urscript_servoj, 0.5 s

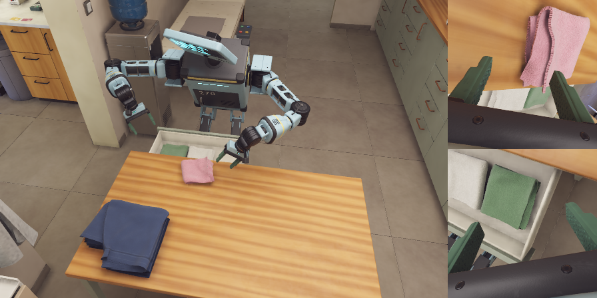R joints 129 83 -91 122 -72 74 -172, 431 -324 910, 12 41 -90, 51 -81 -29, 98. L joints 115 44 -82 92 -76 65 -126, 586 136 882, 10 -56 -82, 14 -81 57, 70. Torso joints 330. Base. Camera 1671 326 2033, -71 -13 -69, -17 98 0
servoj([2.2551, 1.4418, -1.5875, 2.1208, -1.2503, 1.2876, -3.0050]) # right
rq_move(27) # right
servoj([2.0115, 0.7616, -1.4240, 1.6050, -1.3181, 1.1261, -2.1959]) # left
rq_move(93) # left
set_torso([0.330])
set_base([0.000, 0.000, 0.0000])

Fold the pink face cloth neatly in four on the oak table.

servoj([1.8699, 0.7473, -1.3560, 1.5622, -1.2474, 0.9682, -2.3386]) # left
rq_move(125) # left
set_base([0.000, 0.000, 0.0001])
